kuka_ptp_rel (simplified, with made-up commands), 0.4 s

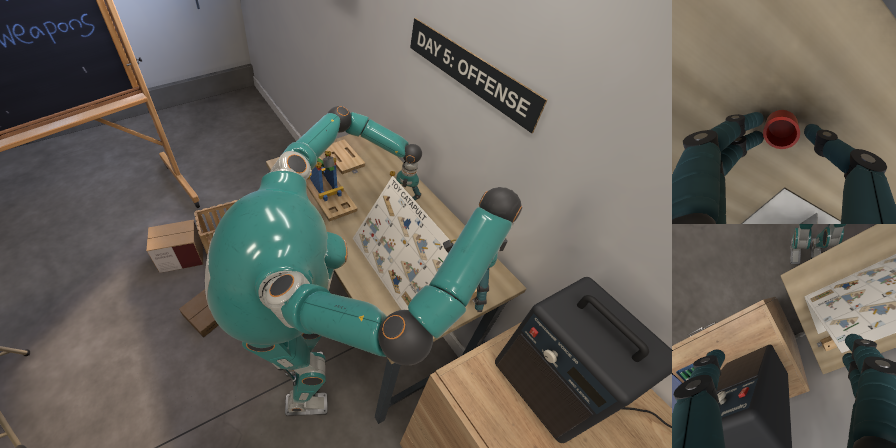R joints 128 71 -79 86 118 -111 -42, 453 -239 429, 0 0 -100, 0 100 0, 126, tips 0 -75 146, 12 74 147, -12 74 147. L joints 75 79 -79 87 -86 69 -7, 487 419 27, -1 0 -100, 85 -53 -1, 44, tips 0 31 145, 12 -30 146, -12 -30 146. Torso joints 463. Base. Camera 105 -731 1204, 6 66 -75, 100 -9 -1

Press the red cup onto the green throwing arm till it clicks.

L: GRIP(29.0)
L: SET_thumb({thumb_x 0.0, thumb_y -4.1, thumb_z 0.0})
L: SET_index({index_x 0.0, index_y 3.2, index_z 0.0})
L: SET_middle({middle_x 0.0, middle_y 3.2, middle_z 0.0})
